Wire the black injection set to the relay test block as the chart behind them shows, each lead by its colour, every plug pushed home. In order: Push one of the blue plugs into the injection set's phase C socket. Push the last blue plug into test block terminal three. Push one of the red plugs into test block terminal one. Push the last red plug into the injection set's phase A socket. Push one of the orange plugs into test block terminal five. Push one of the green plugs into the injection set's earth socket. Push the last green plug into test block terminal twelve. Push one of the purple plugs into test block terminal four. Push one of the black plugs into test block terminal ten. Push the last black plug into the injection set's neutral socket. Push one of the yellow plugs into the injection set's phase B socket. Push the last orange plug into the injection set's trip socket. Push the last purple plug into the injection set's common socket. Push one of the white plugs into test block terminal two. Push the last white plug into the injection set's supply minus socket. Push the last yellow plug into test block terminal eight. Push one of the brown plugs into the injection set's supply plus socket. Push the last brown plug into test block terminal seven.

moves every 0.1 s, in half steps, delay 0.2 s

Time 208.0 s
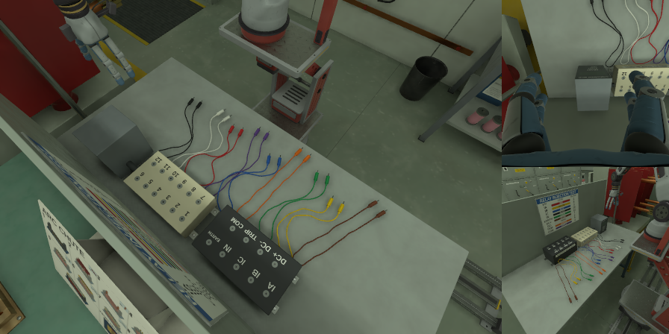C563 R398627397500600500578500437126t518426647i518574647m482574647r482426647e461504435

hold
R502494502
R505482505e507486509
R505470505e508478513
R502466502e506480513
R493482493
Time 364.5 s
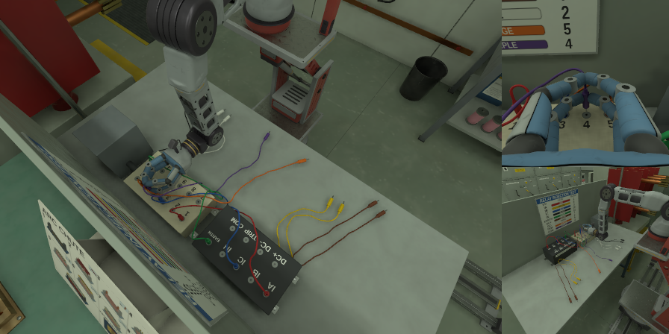C563 R424675326437500422422500563000t518496642i518505643m482511644r482490644e464580374

R500512500
R500512500
R500512500
R502514502
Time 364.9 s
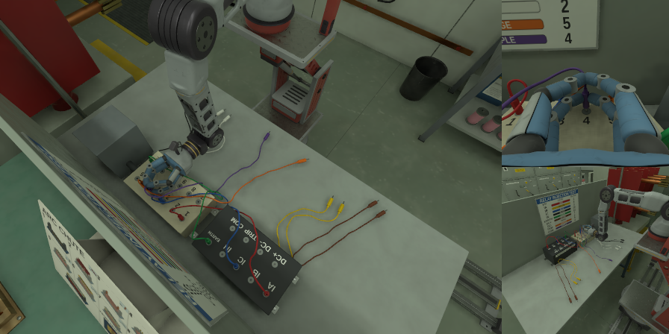C563 R424677326437500422422500563000t519496642i518505643m482511644r482490644e464582374

R502516502
R502516502
R502518502
R502520502
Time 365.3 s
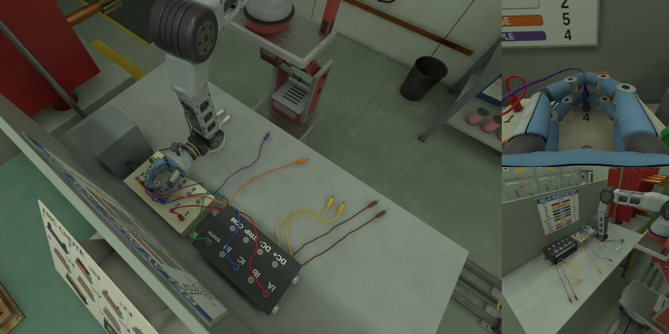C563 R424679326437499422422500563000t519496642i518505643m482511644r482490644e464585374

R502520502
R502514502
R502514502
hold
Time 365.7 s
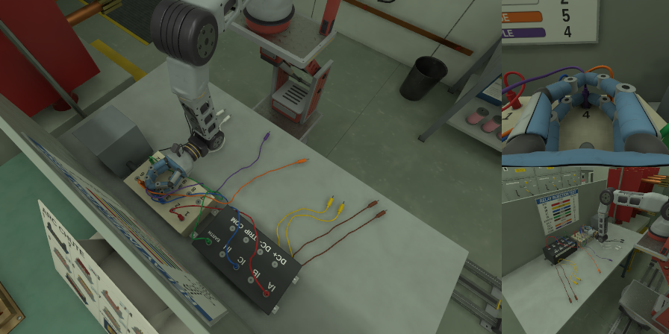C563 R424680326437499422422500563000t518496642i518505643m482511644r482490644e464586374

hold
R502510500t500520487i500468476m500462474r500538474
R500506500t500504497i500487492m500481490r500519490
R500504500t500484504i500513502m500507501r500492501
R500502500t500477504i500523503m500517502r500482502
R502502502t500480504i500522504m500519502r500480502
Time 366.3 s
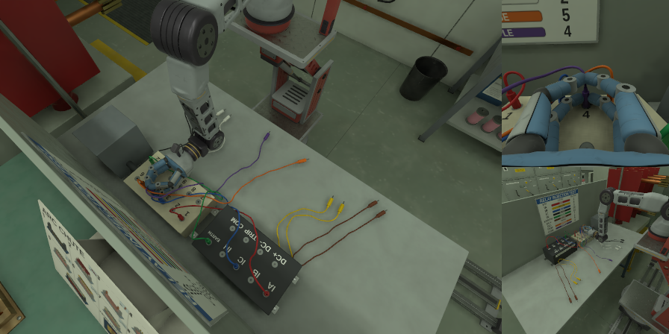C563 R424680326437500422422500563000t519492643i518505643m482512644r482489644e464586374

R505498507m500517502r500486502
R517496521m500512501r500495501
R529492535500498500500
R543484555510496497500i500501500m500504500r500501500
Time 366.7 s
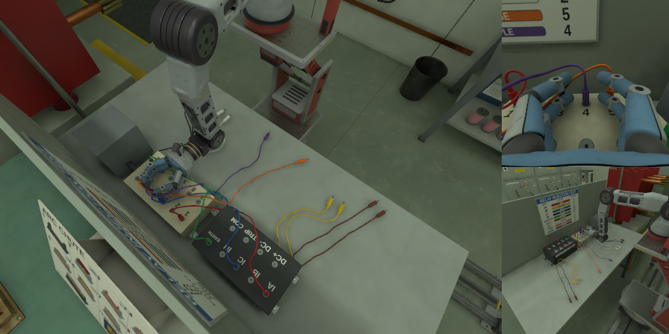C563 R426680328437500422422500563038t519472647i518527646m482531647r482471647e464585374

R547474567523494495500m500501500
R544468569531492494500m500498500
R533470561535492493500m500497500
R526472558536492491500m500496500
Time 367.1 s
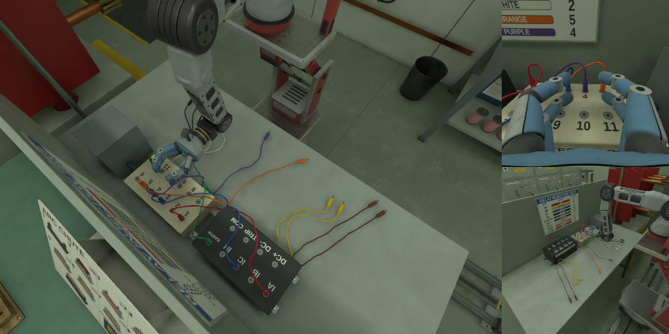C563 R435676340440513421420494559040t519472647i518527646m482534647r482472647e464575375

R520474557536494489500m500496500
R518476557536494489500m500496500
R516478555536494487500
R512480558537494485500
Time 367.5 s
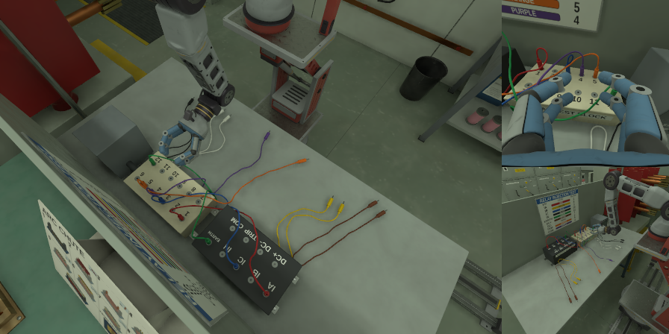C563 R440671353446537424416485552040t519472647i518527646m482530647r482472647e463556381

R509482560537494485500
R507486562537496483500
R505490563535496483500
R505492565535498483500
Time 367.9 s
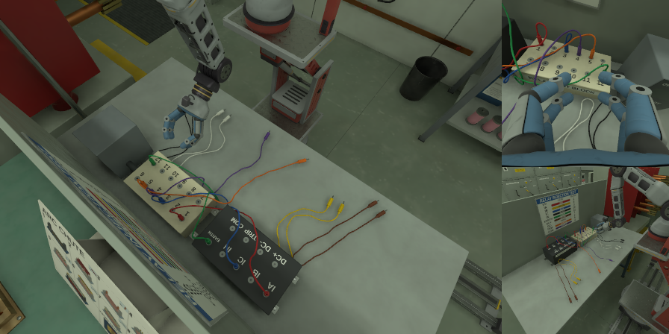C563 R442668366454560435412481544040t519472647i518528646m482528647r482472647e461537391

R502496567537500483500
R502500567537500483500
R499504573535502481500
R499508575533502479500
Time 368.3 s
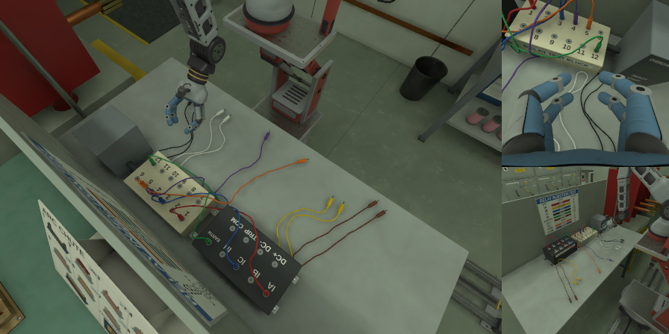C563 R443668380463580452410481538040t519472647i518528646m482528647r482472647e461524402

R499514577533504479500
R497520578533504479500
R496526580532506476500
R494536582528506474500
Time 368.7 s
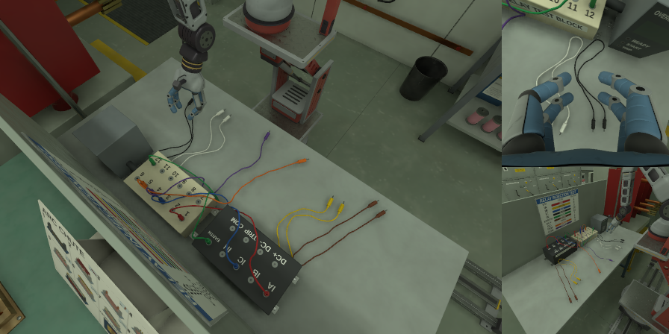C563 R443670395473592471408485536040t519472647i518528646m482528647r482472647e459518410

R494546582528508474500
R492558582526510474500
R495568576522510475500
R496570558513508482500
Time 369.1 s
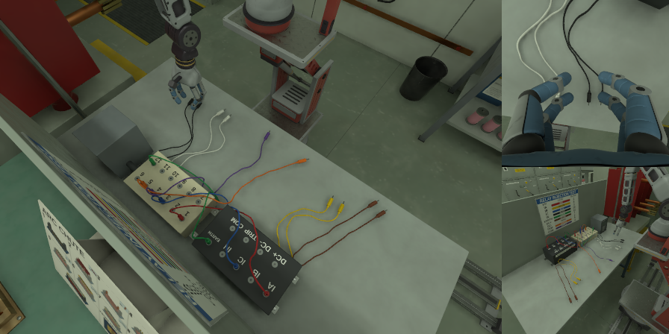C563 R442680415492599494408495539040t519472647i518528646m482528647r482472647e446523417

R499562534505506493500
R500546516502504498500
R499532506
R498516502
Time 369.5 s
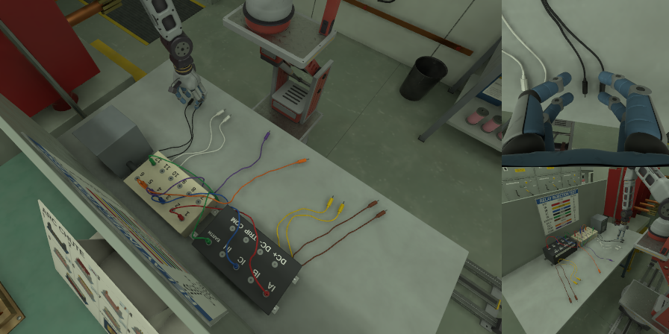C563 R442693423500600500410500544040t519472647i518528646m482528647r482472647e435536419

R500506500
hold
hold
hold
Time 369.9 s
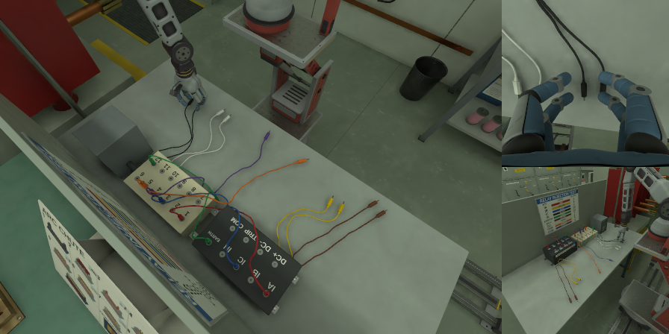C563 R442695424500600500410500544040t519472647i518528646m482528647r482472647e434538418

R504508499t500504500i500497500m500496500r500504500
R510518499t500505500i500495500m500494500r500505500
R508524499t500505500m500494500r500505500
R504526501t500505500i500495500m500494500r500505500
R500526500t500502500i500498500m500499500r500502500
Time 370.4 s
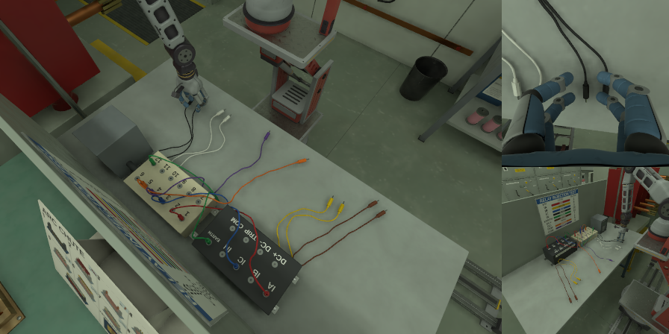C563 R443698424500600500410500544031t519477647i518524646m482523647r482476647e433541416

R500526500t500509497i500487496m500487495r500513496
R500522500t500501500i500499500m500498500r500502500
R500522500t500503499i500496499m500494499r500505499
R500520500t500497502i500504502m500504502r500496502
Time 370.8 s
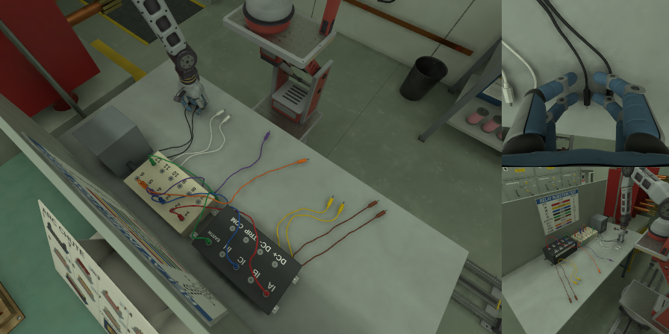C563 R443703424500600500410500544018t519483645i518516645m482516645r482484645e431546415

R500524500m500505502
R500526500t500496502i500504502r500495502
Rm500506503r500494503
Rt500495503i500505503m500507503r500493503
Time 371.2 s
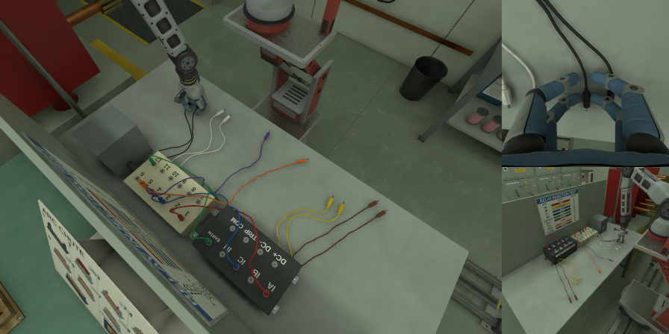C563 R444703424500600500410500544017t518483645i518517645m482516645r482485645e431547415

Rr500492503
Rt500497503i500503503m500504503r500496503
Rt500501502i500499502m500499502r500501502
Rt500502502i500498502
Rt500503501i500497501m500498501r500502501
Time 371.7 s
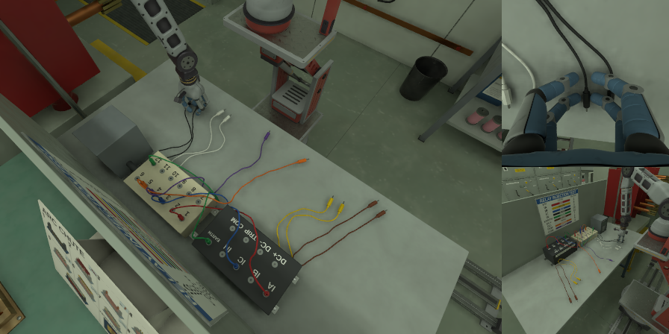C563 R443703424500600499410501544017t518483645i518516645m482515645r482485645e430547415

Rt500504501i500496501m500497501r500503501
Rt500505500r500504501
Ri500496500m500496501
Rt500505500i500495500r500504500
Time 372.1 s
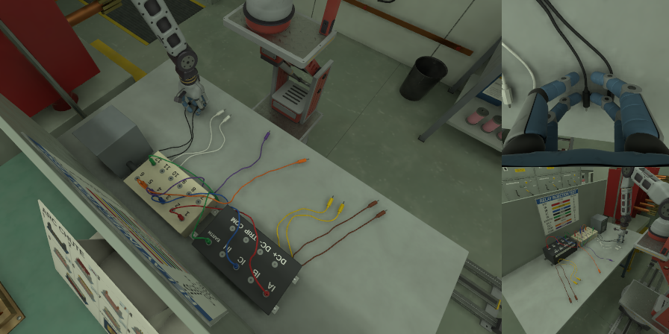C563 R444703423500600499410501544015t518484647i518515646m482515646r482486646e431547415

Rt500505500m500501500r500500501
Rt500504500i500496500
Rt500504501i500496501
Rm500502501r500499501
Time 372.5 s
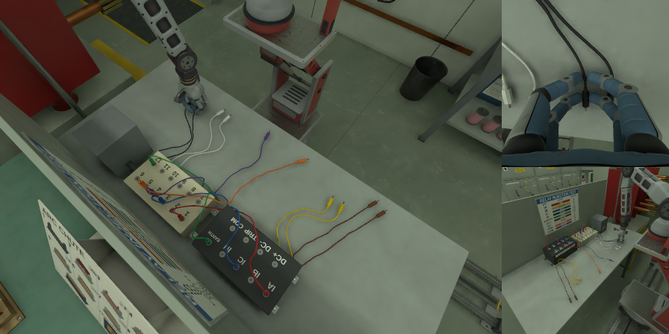C563 R444703423501600500410501544006t518488646i518510646m482513646r482487646e431547415

Rt500504501i500496501
Rt500505500i500496500
Ri500495500
Ri500495500
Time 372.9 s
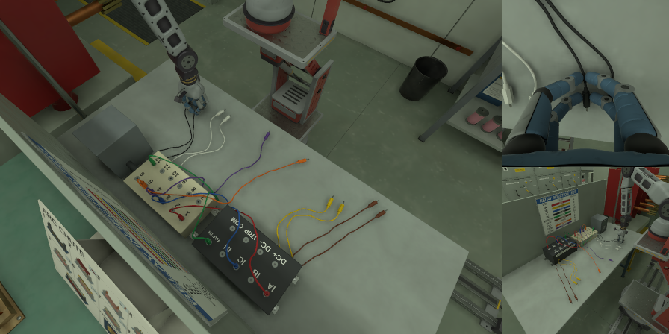C563 R444703423500600499410501543001t518490647i518507647m482514646r482488646e430547415

Rt500505500
Ri500495500
Ri500494500
Rt500506500
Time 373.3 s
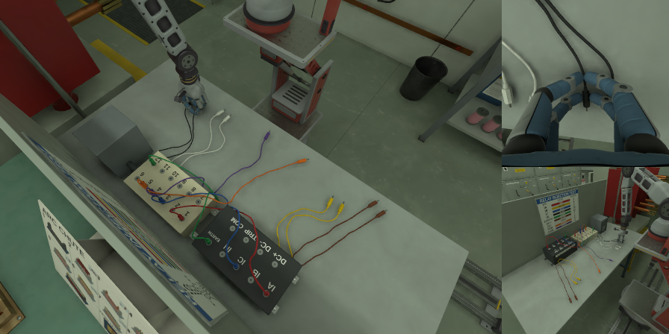C563 R444703423500600498410501543000t518490647i518506647m482514646r482487646e430547416

Rt500507499
Ri500498499
Rt500509496i500488495m500491497r500509497
Rt500522488i500470481m500472486r500528485
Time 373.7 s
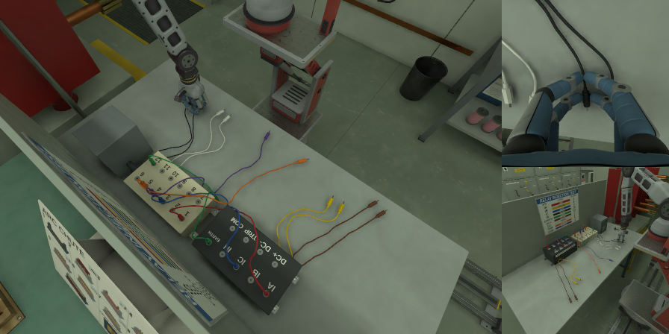C563 R444703423500600498410501543000t518490648i518506648m482515646r482487647e430547416

Rt500533478i500456465m500458472r500541471
Rt500534476i500454461m500456468r500544467
R500524500m500457469r500543468
R500514500r500542468
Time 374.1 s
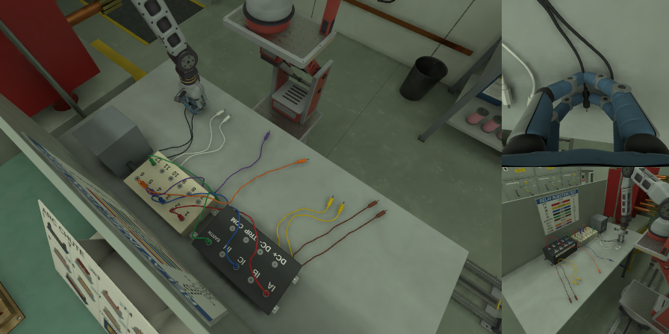C563 R443703423500600499410501544000t518494645i518503645m482512644r482490644e430547415

R500500498
R501478494502498500500
R504452486502496500500m500458469
R506426471499492504500
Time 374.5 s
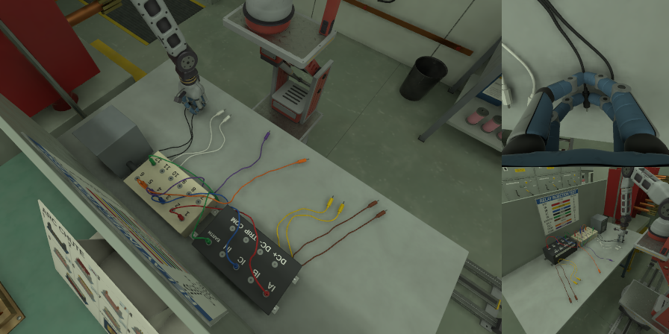C563 R443703423500600499410500544000t518494645i518503645m482511644r482491644e430547415

R509412455495490507500
R511410441488488514500
R512418431481490519500
R511428423476492523500
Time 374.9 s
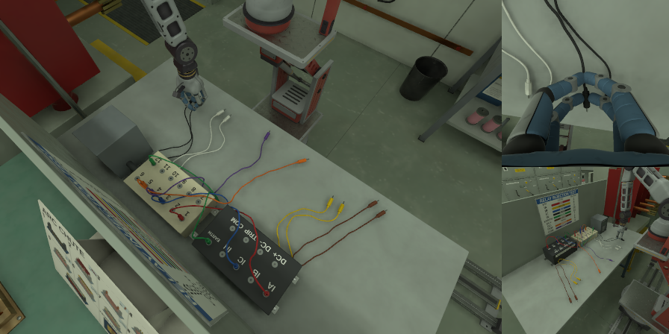C563 R445687416496600497408498538000t518494645i518503646m482511644r482491644e445528414

R510438421474492525500
R504448416470494524500
R499456413468496524500
R494462414467496521500
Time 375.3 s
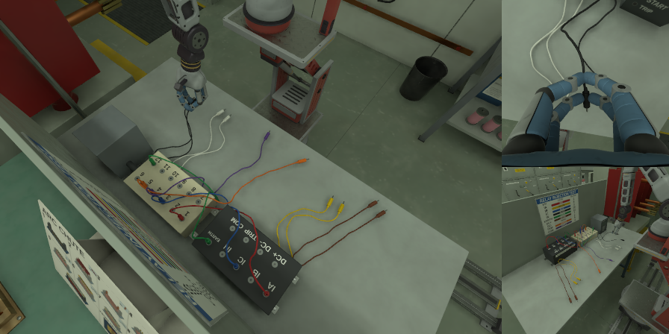C563 R447673400480596480407488533000t518494645i518503646m482511644r482491644e459517411

R494468418467496521500
R495474424465498519500
R498480431465500517500
R499484439463500515500
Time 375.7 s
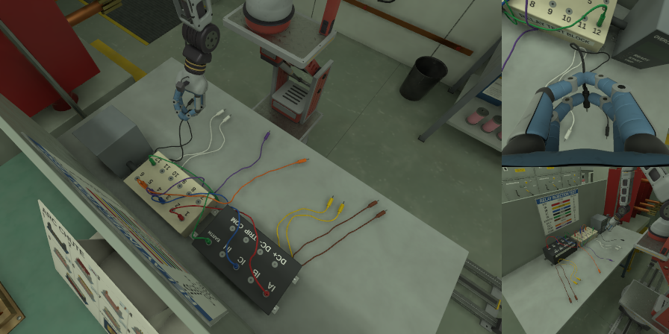C563 R445665382467584458408482535000t518494645i518503646m482511644r482491644e465517405

R500486445463502515500
R498492447463504517500
R496496445465504519500
R492500442465504519500
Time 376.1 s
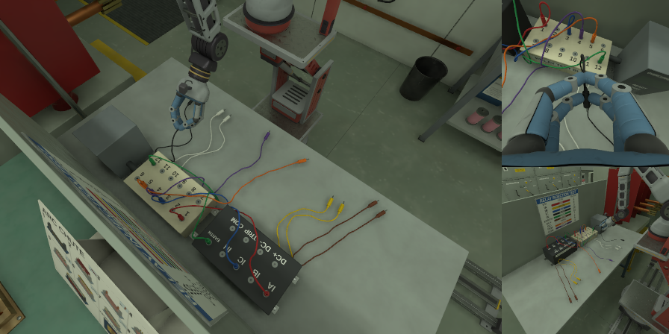C563 R445661370460570441410482540000t518494645i518503646m482511644r482491644e466523399

R488502444463506517500
R486506445463508515500
R485510449464508513500
R483514451464508513500
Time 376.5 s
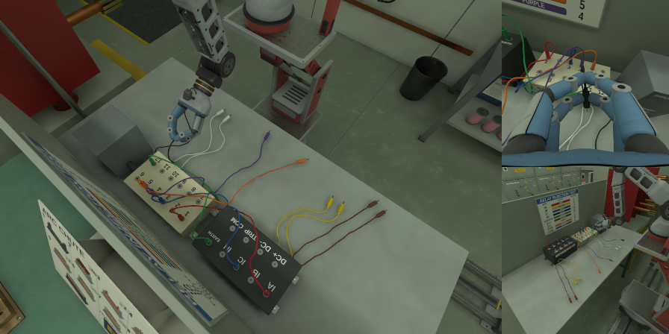C563 R443660358450547428414482548000t518494645i518503646m482511644r482491644e466537388

R481520453462508511500
R480526457462510509500
R481532461464510509500
R486534470471506508500
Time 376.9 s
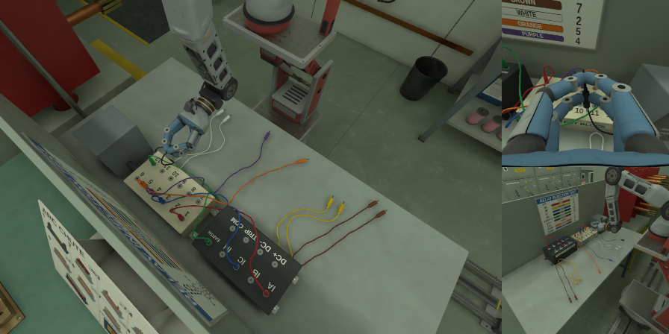C563 R440662347443523421418489557000t518494645i518503646m482511644r482491644e467555379

R492522485481502503500
hold
hold
hold
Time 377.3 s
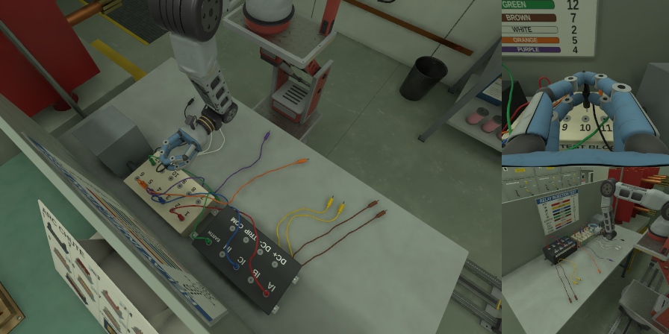C563 R437667341438504421421498562000t518494645i518503646m482511644r482491644e468572374

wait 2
R503480505498500500500
R505464507496500501500
R500476500496502501500
R493506491496502501500
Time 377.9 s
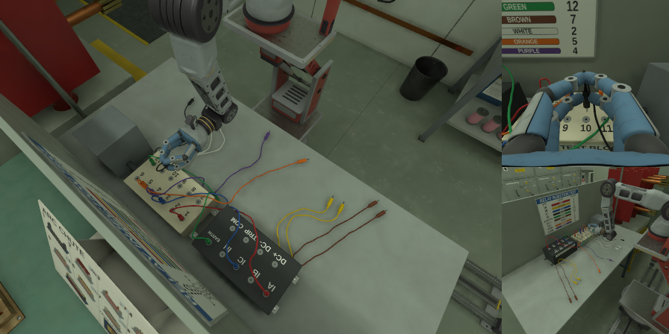C563 R437664342438503421421499562000t518494645i518503646m482511644r482491644e468569374

R492530489496502501500
R491544491
R495540493
R496530497
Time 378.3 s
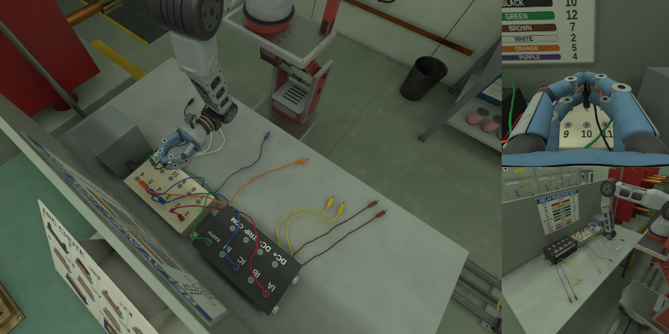C563 R436666340437500422422500563000t518494645i518503646m482511644r482491644e468574373

R498516498
R498510498
hold
R500502500
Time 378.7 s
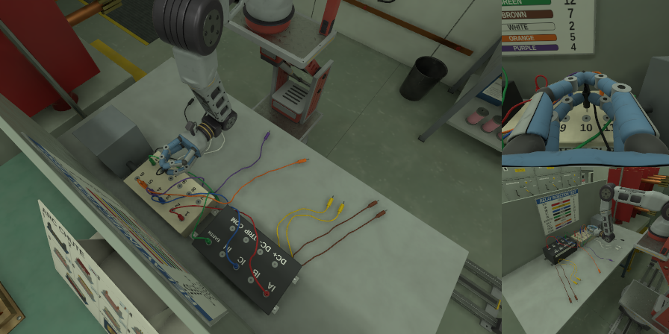C563 R435672339437500422422500563000t518494645i518503646m482511644r482491644e468579373

hold
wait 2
R500502500498500498500
R498506500496500497500
R498510500497500495500
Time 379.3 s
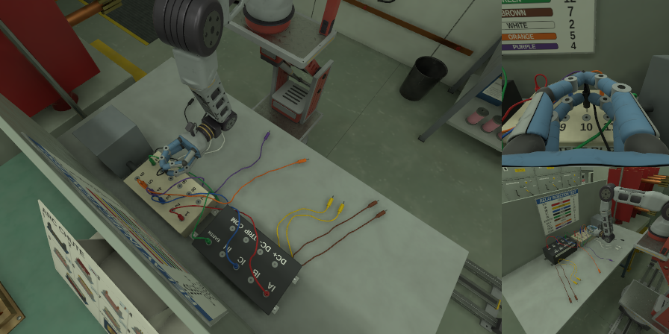C563 R435672339437500422422500563000t518494645i518503646m482511644r482491644e468579373

R498512500
R500514500
R500514500
R502512500
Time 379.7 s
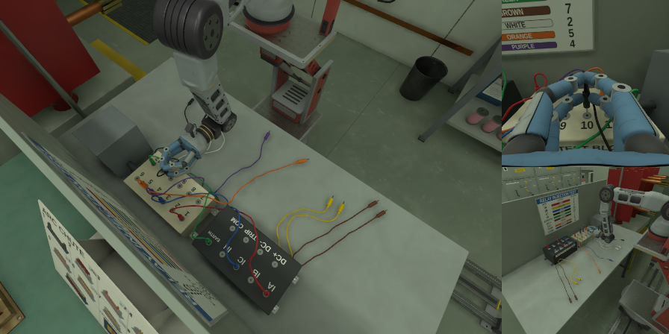C563 R435675339437500422422503563000t518494645i518503646m482511644r482491644e467581373

R500510500
R500512500
R500512500
R502512502
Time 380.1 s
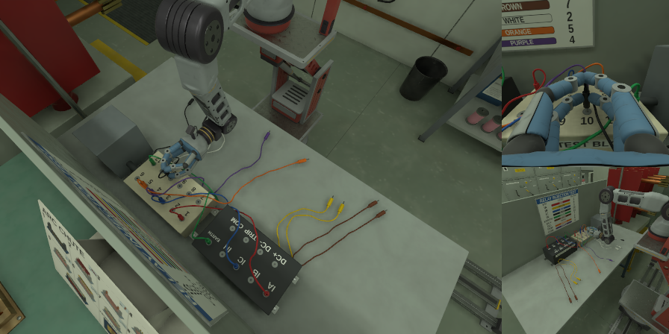C563 R435677339437500422422503563000t518494645i518503646m482511644r482491644e467583373

R502514502
R502516502
R502516502
R502518502
